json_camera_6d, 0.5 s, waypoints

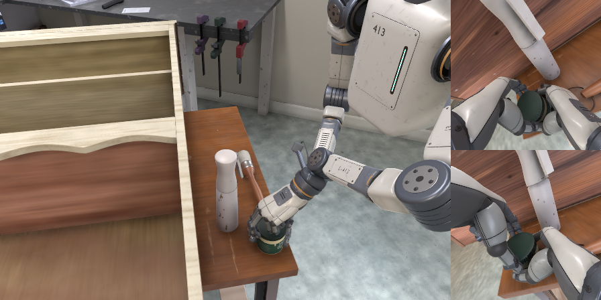R 112 227 895, -17 93 -34, -98 -12 17, 63, tips 18 7 125, 24 88 129, 7 82 126, -10 44 55, -22 42 50. L 115 192 867, 2 78 63, 97 -18 19, 65, tips 15 -6 124, 25 -86 125, 7 -85 125, -10 -43 56, -22 -42 51. Camera 772, -2 -77 -63
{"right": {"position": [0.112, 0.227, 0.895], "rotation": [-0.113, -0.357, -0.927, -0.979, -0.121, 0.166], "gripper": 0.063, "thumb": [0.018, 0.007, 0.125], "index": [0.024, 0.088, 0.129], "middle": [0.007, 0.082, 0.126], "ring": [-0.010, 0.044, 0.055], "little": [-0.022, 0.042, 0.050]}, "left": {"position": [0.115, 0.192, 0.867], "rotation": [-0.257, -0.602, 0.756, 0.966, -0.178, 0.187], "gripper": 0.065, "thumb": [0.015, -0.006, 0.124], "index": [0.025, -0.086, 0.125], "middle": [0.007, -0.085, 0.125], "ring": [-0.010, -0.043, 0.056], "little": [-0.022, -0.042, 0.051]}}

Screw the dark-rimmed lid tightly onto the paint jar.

{"right": {"position": [0.112, 0.227, 0.894], "rotation": [-0.099, -0.360, -0.928, -0.983, -0.109, 0.147], "gripper": 0.096, "thumb": [0.016, -0.016, 0.122], "index": [0.024, 0.103, 0.125], "middle": [0.007, 0.107, 0.125], "ring": [-0.010, 0.042, 0.061], "little": [-0.021, 0.040, 0.055]}, "left": {"position": [0.115, 0.192, 0.866], "rotation": [-0.236, -0.605, 0.760, 0.971, -0.168, 0.168], "gripper": 0.092, "thumb": [0.014, 0.008, 0.124], "index": [0.024, -0.098, 0.125], "middle": [0.007, -0.098, 0.125], "ring": [-0.010, -0.040, 0.061], "little": [-0.022, -0.040, 0.055]}}
